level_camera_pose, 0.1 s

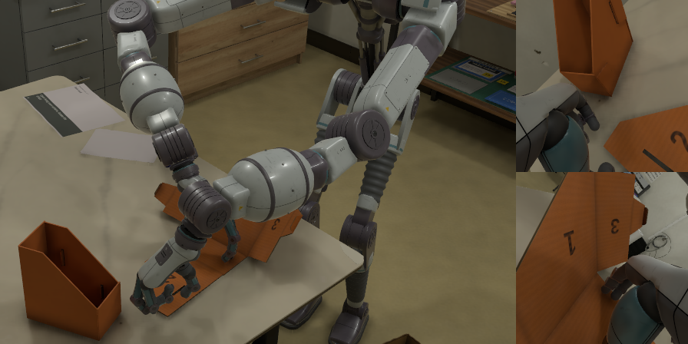R -50 1130 1476, -11 96 -25, 89 -2 -46, 104, tips 21 -4 153, 30 120 154, 6 120 154. L -115 1116 1248, 19 98 10, 86 -22 47, 35, tips 23 -20 139, 23 -97 141, 8 -55 93. Base. Camera 1153, 3 53 85, 100 -6 0
R488783619489596475589498454104t500500500i500500500m500500500 L471779562519598510586478547035t500500500i500500500m500500500 B500500500

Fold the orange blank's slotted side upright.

R487785619488596476589499454101t505501501i503497501m500500501
